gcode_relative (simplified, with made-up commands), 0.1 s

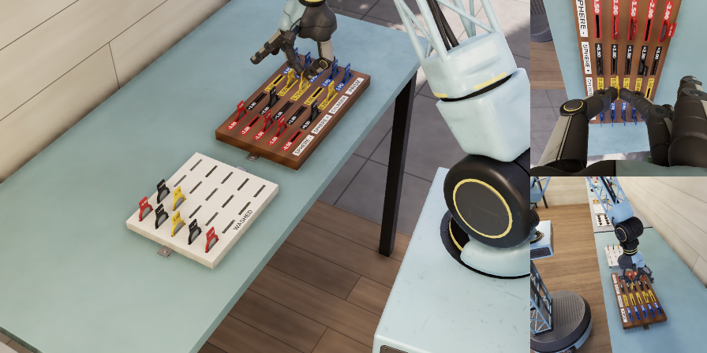R 535 -434 128, 10 -1 -99, 99 -14 10, 0, tips 0 -13 175, 30 108 171, 0 9 177, -30 95 176. Camera 69 738 996, 32 -65 -69, -91 -41 -4

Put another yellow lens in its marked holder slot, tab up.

G91 G1 X-2.4 Y-13.0 Z-7.1
